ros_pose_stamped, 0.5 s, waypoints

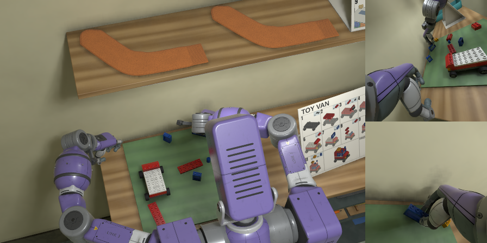R 649 -73 831, 3 -2 -100, 82 -57 4, 13, tips 15 31 125, 23 58 126, 6 59 126, -10 40 66. L 587 314 892, 0 0 -100, -50 86 0, 25, tips 16 -19 107, 16 -75 108, 6 -43 74, -10 -40 66. Base. Camera -371 313 2361, 57 -16 -81, -28 -96 0
right_pose: {position: {x: 0.6490, y: -0.0731, z: 0.8308}, orientation: {x: 0.886, y: 0.464, z: 0.010, w: 0.017}}
right_gripper: {position: 0.0128}
right_thumb: {thumb_x: 0.0148, thumb_y: 0.0305, thumb_z: 0.1248}
right_index: {index_x: 0.0235, index_y: 0.0579, index_z: 0.1257}
right_middle: {middle_x: 0.0061, middle_y: 0.0588, middle_z: 0.1255}
right_ring: {ring_x: -0.0099, ring_y: 0.0403, ring_z: 0.0657}
left_pose: {position: {x: 0.5869, y: 0.3139, z: 0.8916}, orientation: {x: -0.260, y: 0.966, z: -0.002, w: 0.001}}
left_gripper: {position: 0.0251}
left_thumb: {thumb_x: 0.0159, thumb_y: -0.0190, thumb_z: 0.1069}
left_index: {index_x: 0.0163, index_y: -0.0746, index_z: 0.1077}
left_middle: {middle_x: 0.0062, middle_y: -0.0435, middle_z: 0.0742}
left_ring: {ring_x: -0.0098, ring_y: -0.0401, ring_z: 0.0659}
base: {forward: 0.0000, left: 0.0000, turn_left: 0.000}

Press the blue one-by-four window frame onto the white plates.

right_pose: {position: {x: 0.6430, y: -0.0668, z: 0.8419}, orientation: {x: 0.862, y: 0.506, z: 0.011, w: 0.016}}
right_gripper: {position: 0.0000}
right_thumb: {thumb_x: 0.0159, thumb_y: 0.0465, thumb_z: 0.1198}
right_index: {index_x: 0.0226, index_y: 0.0490, index_z: 0.1226}
right_middle: {middle_x: 0.0054, middle_y: 0.0519, middle_z: 0.1223}
right_ring: {ring_x: -0.0099, ring_y: 0.0403, ring_z: 0.0605}
left_pose: {position: {x: 0.5871, y: 0.3140, z: 0.8914}, orientation: {x: -0.260, y: 0.966, z: -0.002, w: 0.001}}
left_gripper: {position: 0.0255}
left_thumb: {thumb_x: 0.0159, thumb_y: -0.0189, thumb_z: 0.1069}
left_index: {index_x: 0.0160, index_y: -0.0745, index_z: 0.1076}
left_middle: {middle_x: 0.0062, middle_y: -0.0439, middle_z: 0.0740}
left_ring: {ring_x: -0.0098, ring_y: -0.0401, ring_z: 0.0663}
